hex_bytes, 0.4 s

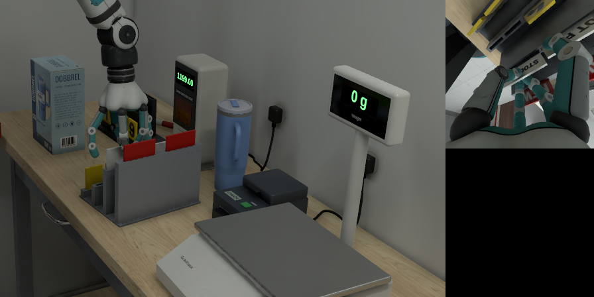R -173 635 1525, 10 99 -12, 62 -16 -77, 3, tips 0 -8 146, 67 -22 147, 6 8 146, -6 8 146, -67 -22 147. Camera 791, 2 38 93, 100 -6 0

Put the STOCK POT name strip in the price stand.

86D75951F7FF80E7C6FFF800800800800800800800800800800800800800800800
